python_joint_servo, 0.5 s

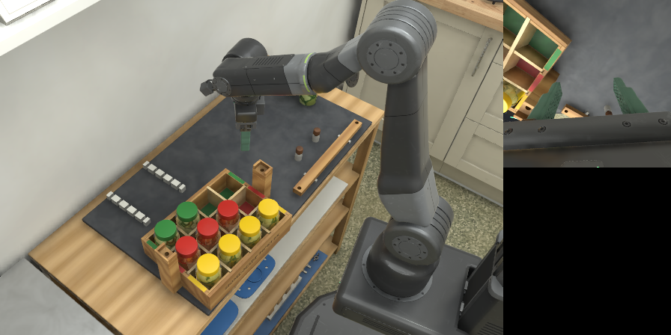R joints 5 27 88 0 64 -34, 509 -100 167, 0 1 -100, 48 -88 -1, 72. Torso joints 426. Base. Camera 158 679 1056, 25 -59 -77, -91 -42 3
arm.servo_j([0.079, 0.475, 1.543, 0.007, 1.125, -0.586])
arm.gripper.move(0.072)
torso.move(0.426)
base.move(0.000, 0.000, 0.000)

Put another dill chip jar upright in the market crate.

arm.servo_j([0.343, 0.528, 1.477, -0.001, 1.137, -0.845])
